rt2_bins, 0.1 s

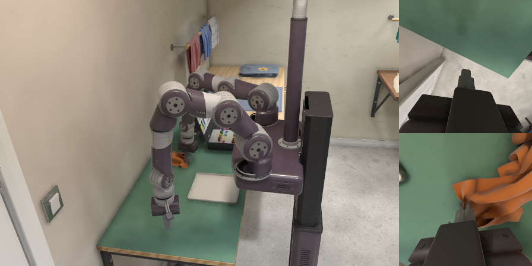R 460 -343 13, 3 -1 -100, 98 -19 4, 4. L 348 301 158, 3 -9 -100, -95 -31 0, 0. Base. Camera -45 1204 1040, 24 -85 -47, -97 -24 -6

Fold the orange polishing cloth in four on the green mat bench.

0 129 128 131 128 128 128 239 128 128 128 128 128 128 255 128 128 128
